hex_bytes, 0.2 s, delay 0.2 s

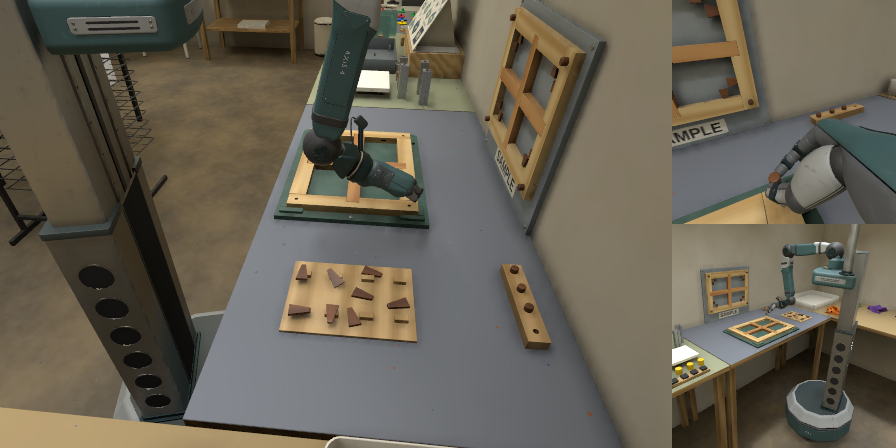R 171 494 751, 51 68 53, 72 0 -69, 3, tips 15 33 124, 16 59 125, 7 44 66. Base. Camera 1366, 1 62 79, 100 -1 0

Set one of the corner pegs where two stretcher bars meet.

7A37E3849800800800FF2800800800800800800800800800800800800
